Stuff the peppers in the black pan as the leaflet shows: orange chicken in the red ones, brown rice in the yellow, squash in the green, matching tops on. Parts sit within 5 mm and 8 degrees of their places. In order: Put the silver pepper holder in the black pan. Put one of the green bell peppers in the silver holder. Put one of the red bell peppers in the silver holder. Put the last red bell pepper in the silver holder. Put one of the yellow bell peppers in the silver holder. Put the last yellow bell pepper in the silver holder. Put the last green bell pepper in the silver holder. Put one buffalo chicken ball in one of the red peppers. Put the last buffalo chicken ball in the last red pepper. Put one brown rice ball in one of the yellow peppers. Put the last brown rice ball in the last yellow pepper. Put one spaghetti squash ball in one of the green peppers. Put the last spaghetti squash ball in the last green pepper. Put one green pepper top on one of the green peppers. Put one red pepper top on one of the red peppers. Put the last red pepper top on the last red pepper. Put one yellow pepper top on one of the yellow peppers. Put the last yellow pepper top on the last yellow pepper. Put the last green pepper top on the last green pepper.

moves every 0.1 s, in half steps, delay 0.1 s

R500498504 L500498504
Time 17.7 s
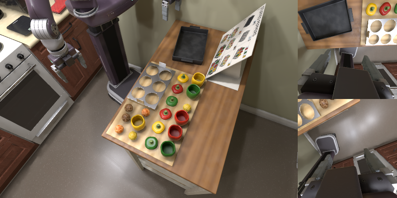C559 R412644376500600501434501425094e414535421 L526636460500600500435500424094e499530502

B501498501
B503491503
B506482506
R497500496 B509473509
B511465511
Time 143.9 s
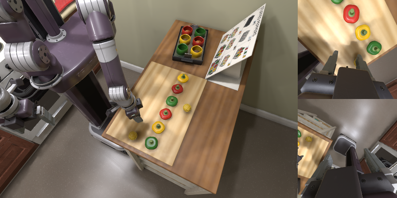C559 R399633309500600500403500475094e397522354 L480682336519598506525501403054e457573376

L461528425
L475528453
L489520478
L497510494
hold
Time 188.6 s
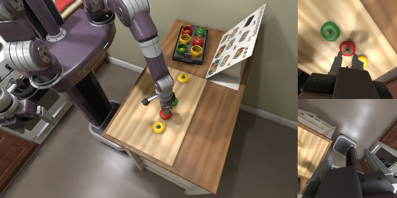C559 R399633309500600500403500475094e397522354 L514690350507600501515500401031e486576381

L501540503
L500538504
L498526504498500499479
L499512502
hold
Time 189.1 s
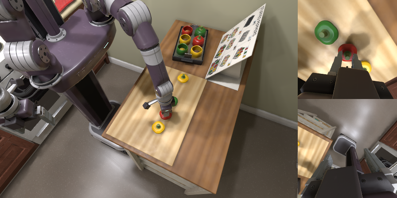C559 R399633309500600500403500475094e397522354 L514699350507600501515500401029e487584380

hold
L499500502
hold
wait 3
L499486502
L500466504
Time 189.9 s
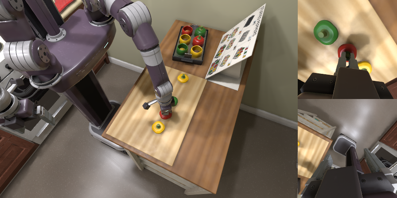C559 R399633309500600500403500475094e397522354 L514700350507600501515500401012e487584380

L504438518
L509420539
L516420563500498500500
L523430585
L529444599502496501500
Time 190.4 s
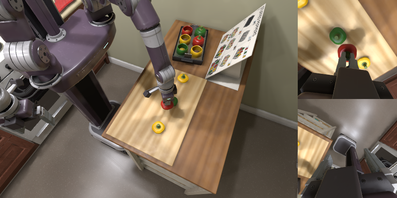C559 R399633309500600500403500475094e397522354 L516683359507600500516499401012e487569385

L531456605
L531468609502496501500
L530476613
L530480613502496501500
L530484613
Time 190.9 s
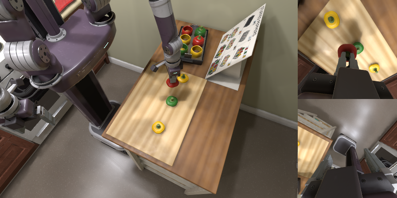C559 R399633309500600500403500475094e397522354 L524674386507600500519499402012e494556402

L530490613503496499500
L532492614
L533494613500496500500
L531496612
L530498613503496499500
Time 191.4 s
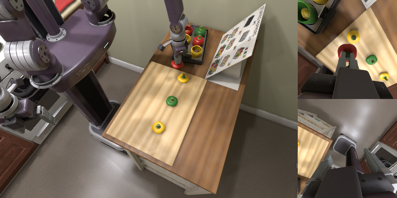C559 R399633309500600500403500475094e397522354 L533672415507600500522499402012e501552421

L532498614503496499500
L532498614
L530498613502498501500
L530498613503496499500
L530500613
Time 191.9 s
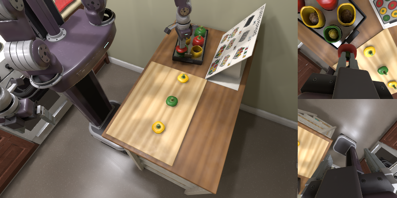C559 R399633310500600500403500475094e397522354 L540672441506600501524499403012e505553441

L530502613501496498500
L531502612
L531502612503496499500
L531502612502496501500
L531504612
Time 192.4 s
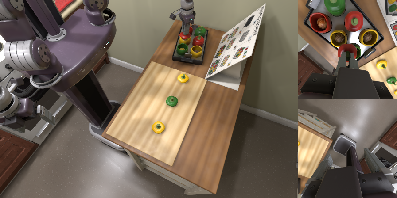C559 R399633310500600500403500475094e397522354 L549673473507600501527499404012e507558459

L531506612501498498500
L530510606501496498500
L526514595
L517516570503498499500
L512516542
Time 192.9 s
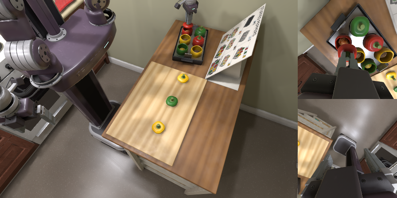C559 R399633310500600500403500475094e397522354 L557676499506600501530499404012e508570475

L504510518
hold
hold
hold
hold
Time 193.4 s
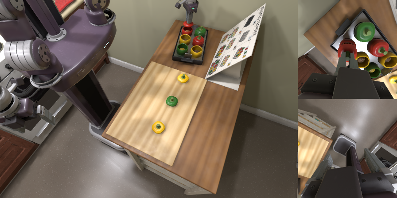C559 R399633310500600500403500475094e397522353 L558678503507600502530500405012e508575477

hold
hold
L497496496
hold
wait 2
L499508497
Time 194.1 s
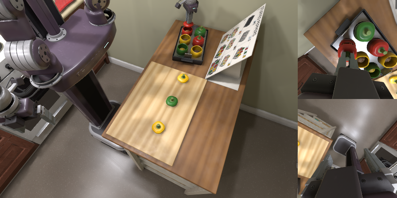C559 R399633310500600500403500475094e397522354 L558678503507600502530500405012e508575477

L497520496
L497534496
L497538496
L497532496
L496520498
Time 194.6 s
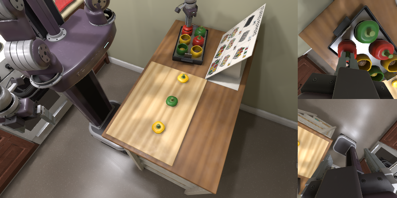C559 R399633310500600500403500475094e397522354 L558685502506600502530500405012e509580477

hold
hold
L498498499
hold
L498498499500500500514
hold
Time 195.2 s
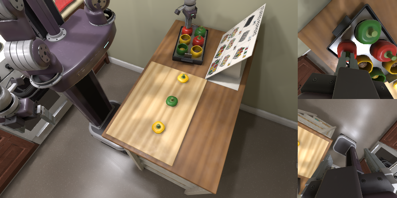C559 R399633310500600500403500475094e397522354 L558687502507600502530500405012e510582478

hold
hold
L498496499
L498484499
L497468494
L494450472
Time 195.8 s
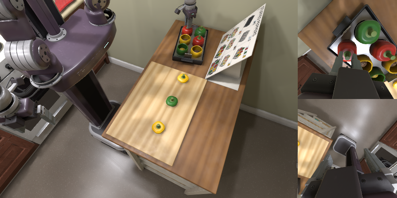C559 R399633310500600500403500475094e397522354 L558685502507600502530500405026e509581478

L491442445
L485450417
L481464399499500502500
L479478389498500504500
L480488388498500504504
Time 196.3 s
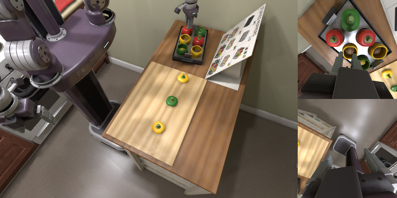C559 R399633310500600500403500475094e397522354 L555674484507600502530500405026e508566468

L480492388498498504500
L479494387498498504500
L479496387498500504500
L479498385498500504500
L479500387
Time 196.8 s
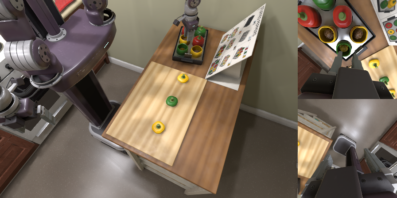C559 R399633310500600500403500475094e397522354 L551673455504600502531500405030e508559451

L479504387498498504500
L479508387
L480514388496500503500
L479524389496500503500
L480534397
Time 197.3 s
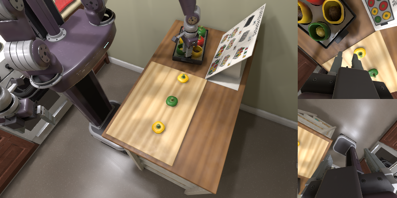C559 R399633310500600500403500475094e397522354 L546675426502600501531500405030e508559433

L483550412498498504500
L486562432
L490558459
L494542481
L498520495
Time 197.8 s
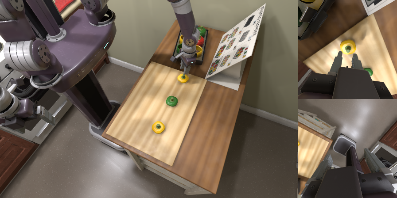C559 R399633309500600500403500475094e397522354 L543688408500600501532501405030e510570419

hold
hold
hold
L499500502
hold
hold
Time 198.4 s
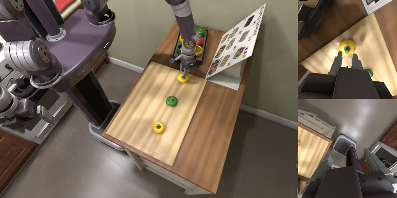C559 R399633309500600500403500475094e397522354 L543690408500600500532500405030e510573418

L498500504
hold
hold
hold
L497508501
L497518501
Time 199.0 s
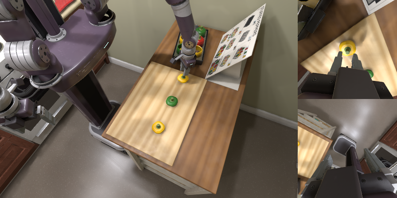C559 R399633309500600500403500475094e397522354 L543691408500600500532500405030e510573419

L499532502
L499540502
L496536503
L496524503500500500479
L497510501
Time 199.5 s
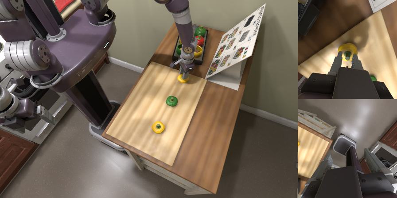C559 R399633309500600500403500475094e397522354 L543699408500600500532500405030e512580418

L497504501
hold
hold
hold
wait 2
L499488502
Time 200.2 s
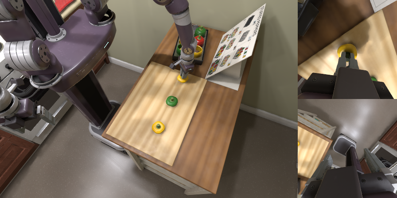C559 R399633310500600500403500475094e397522354 L543700408500600500532500405012e512581418

L499472502
L502444505500504500500
L504422514500506500500
L513412532500508500500
L522414548500512500500
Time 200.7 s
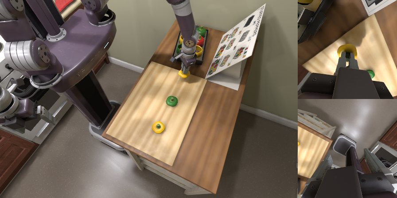C559 R399633309500600500403500475094e397522354 L544688410501600500530500404012e510573420

L535432566499514502500
L544452580501512503500
L547474591502512501500
L550488594501514498500
L550496594501514498500
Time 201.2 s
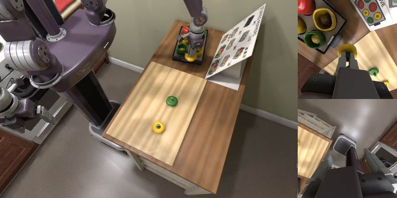C559 R399633310500600500403500475094e397522354 L554675429500600499519500402012e510564432

L547500595500512500500
L545504590503512499500
L539508580501510498500
L529512556501506498500
L516512533501504498500
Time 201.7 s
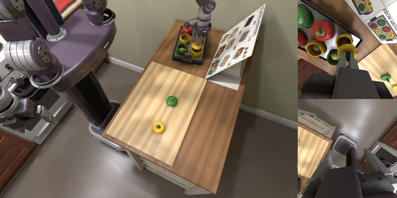C559 R399633310500600500403500475094e397522354 L565676451499600499509499400012e515571447

L506508514
hold
hold
hold
hold
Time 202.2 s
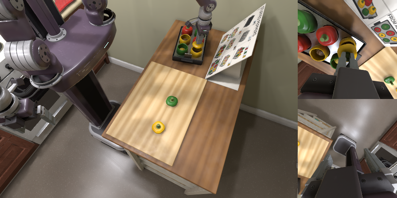C559 R399633310500600500403500475094e397522354 L567678454500600500507500400012e516575449

hold
L498496499
L496494498
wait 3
L498508499
L498520499
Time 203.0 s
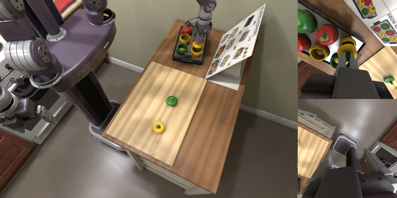C559 R399633310500600500403500475094e397522354 L567678454500600500507500400012e515574449

L498534499
L498540499
L498534499
L498520499
L498506499
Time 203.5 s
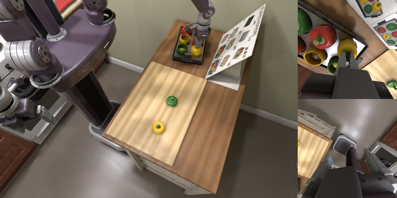C559 R399633310500600500403500475094e397522354 L567686454500600500507500400012e517581449

hold
hold
hold
L497498501500500500514
hold
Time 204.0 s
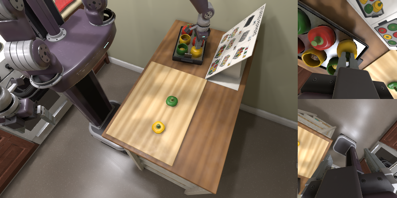C559 R399633310500600500403500475094e397522354 L567687454500600500507500400012e517582449

hold
hold
L498496499
L498482499
L497466494
L484452471500502500500
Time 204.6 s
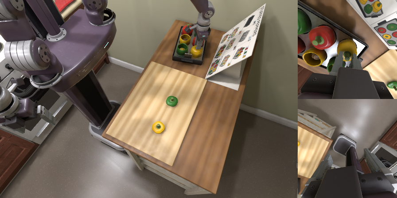C559 R399633310500600500403500475094e397522354 L567685454500600500507500400026e517581449

L468446445500506500500
L455454419500514500500
L447468404500522500500
L443480398499528502500
L444486396499530502504
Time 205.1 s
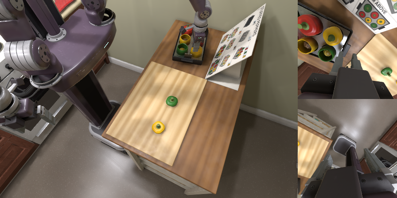C559 R399633310500600500403500475094e397522354 L558675436501600500495500400026e512567439

L443490398499530502500
L444492396499528502500
L443494398499528502500
L442496397499530502500
Re500500500 L442498397497530501500e476488431
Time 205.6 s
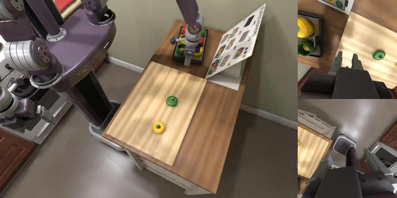C559 R399633310500600500403500475094e397522354 L544673409500600501470501405030e506560423

L444500396497530501500
L443500398499528502500
L444500396500528500500
L442500397498530499500
L442502397497530501500
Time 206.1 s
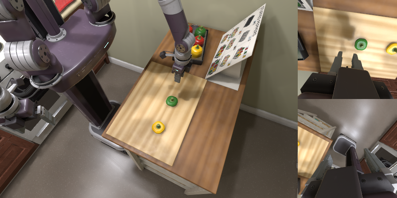C559 R399633309500600500403500475094e397522354 L530673382501600501447501415030e498559405

L442504397499530502500
L443508398499528502500
L443512398497528501500
L446516397497530501500
L447522399497530501500
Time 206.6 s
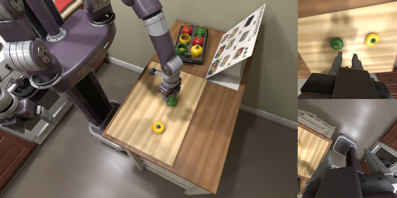C559 R399633309500600500403500475094e397522354 L516675355500600500427500432030e488564389

L445530403497528501500
L451544413498524499500
L459556428498520499500
L473552456497514501500
L488540480
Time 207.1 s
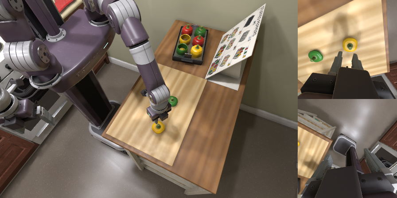C559 R399633309500600500403500475094e397522354 L505686333500600501414501449030e479579376

L497522496
hold
hold
hold
hold
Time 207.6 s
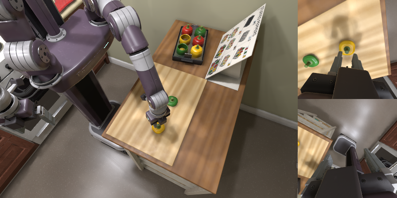C559 R399633309500600500403500475094e397522354 L504690331500600500413500450030e479584374

hold
hold
L500498504
hold
hold
hold
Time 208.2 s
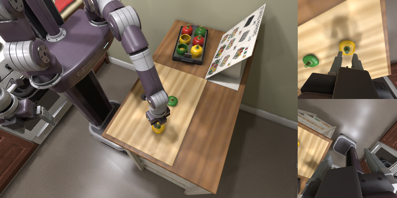C559 R399633309500600500403500475094e397522354 L504690332500600500413500450030e479584374

L500508504
L500518504
L500532504
L499540502
L499536502
L499524502500500500479
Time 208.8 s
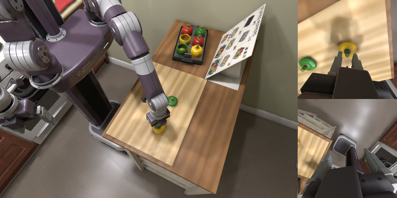C559 R399633309500600500403500475094e397522354 L504696332499600500413500450030e479590374

L501512503
hold
L498502504498500499500
hold
hold
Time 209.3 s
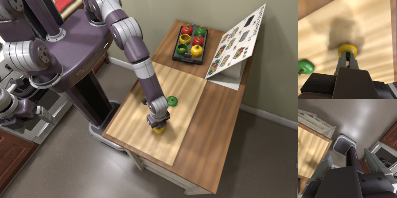C559 R399633309500600500403500475094e397522354 L504700332500600500413500450012e480593374

hold
hold
L500486504
L501468507
L506440519500496500500
L511424540500492500500
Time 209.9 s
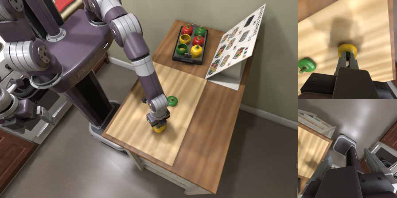C559 R399633309500600500403500475094e397523354 L504696332500600500413500450012e480590374

L520424565500484500500
L527436587500476500500
L532450598500472500500
L533460604502472501500
L533470608502472501500
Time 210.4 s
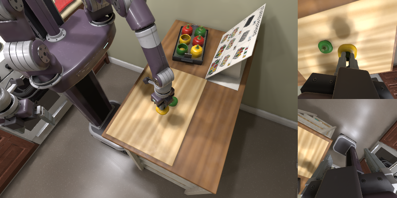C559 R399633309500600500403500475094e397522354 L510681349500600499422499437012e484569383

L533478608502470501500
L532482610502470501500
L534486611503470499500
L534490611503470499500
L534492611502470501500
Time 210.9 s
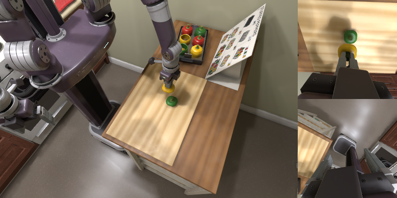C559 R399633309500600500403500475094e397522354 L519675379500600499444499417012e492558399

L534494611502472501500
L534498611503472499500
L534498611503470499500
L534498611503470499500
L535498609501470498500
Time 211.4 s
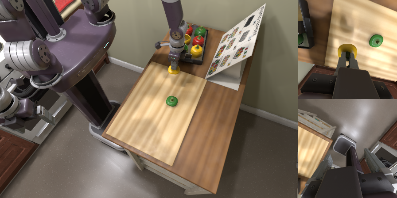C559 R399633309500600500403500475094e397522354 L528674407500600499467499406012e499555416

L534498611500470500500
L534498611502472501500
L535500609503472499500
L534500611503470499500
L534500611503470499500
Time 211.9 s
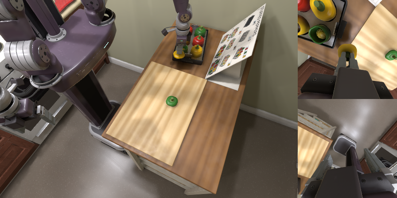C559 R399633310500600500403500475094e397522354 L537675435500600499492499400012e505556436

L534500611503470499500
L535500609501470498500
L535502609501472498500
L533504608503472499500
L532504605503476499500
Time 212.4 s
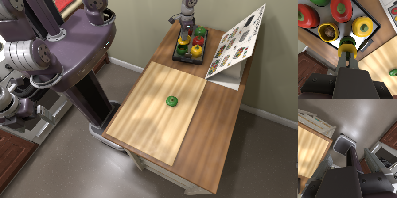C559 R399633310500600500403500475094e397522354 L546675463500600499518499402012e508560454

L530506597503482499500
L523508571501490498500
L513508543
L505504521503498499500
hold
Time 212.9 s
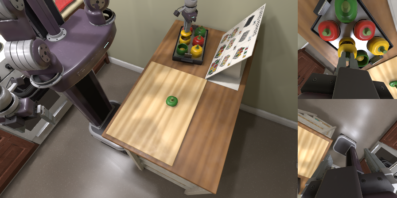C559 R399633310500600500403500475094e397522354 L552677482500600499529499404012e509568466

hold
hold
hold
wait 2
L497498496
hold
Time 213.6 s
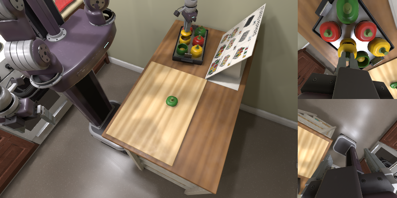C559 R399633310500600500403500475094e397522354 L552678482500600500530500405012e509568466

hold
hold
L498508499
L496520498
L497534496
L497538496
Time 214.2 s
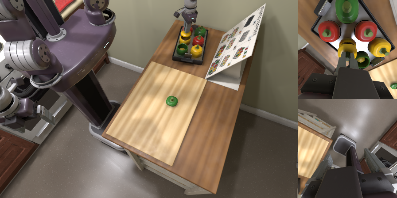C559 R399633310500600500403500475094e397522354 L552680481500600500530500405012e510570466

L496532498
L498518499
hold
hold
hold
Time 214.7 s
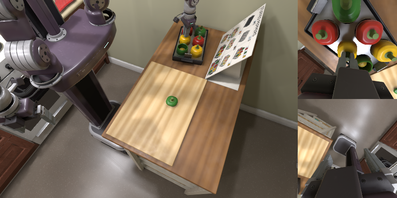C559 R399633310500600500403500475094e397522354 L552687481500600500530500405012e511575467

L498498499500500500514
hold
hold
hold
L498490499
L498476499
